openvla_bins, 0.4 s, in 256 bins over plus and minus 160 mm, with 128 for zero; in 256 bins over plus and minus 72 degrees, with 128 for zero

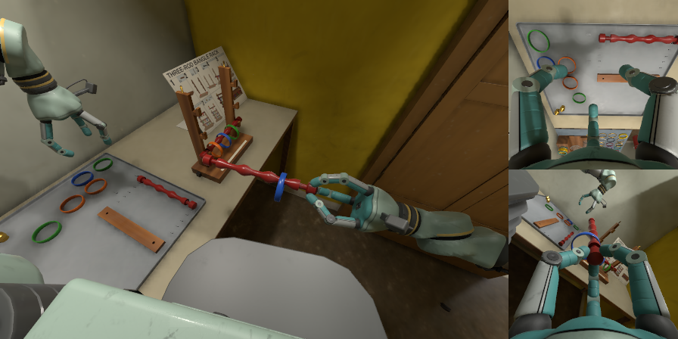R 126 46 384, -94 -29 19, 35 -84 41, 19, tips 0 -14 146, 16 10 146, -16 10 145. L -471 -80 516, 0 67 75, 100 -5 5, 86, tips 0 51 147, 44 -25 146, -44 -25 146. Base. Head 12 48. Camera 553, -1 -67 -75

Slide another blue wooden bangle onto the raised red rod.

126 128 128 128 128 128 7 128 128 128 128 128 128 128 128 128 126 128 129 128 128 128 154 128 128 128 128 128 128 128 128 128 137 115 140 128 128
